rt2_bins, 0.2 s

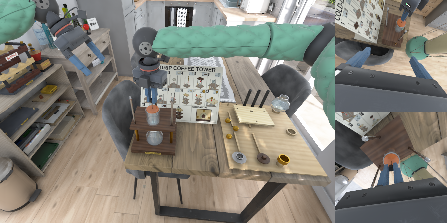R 659 7 265, 0 0 -100, -50 -86 0, 13. L 737 205 379, -10 -52 -85, -98 19 0, 110. Base. Camera 148 -5 646, 75 -7 -66, -9 -100 0

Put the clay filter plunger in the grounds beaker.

0 128 128 125 128 128 128 235 128 128 128 128 128 128 0 128 128 128
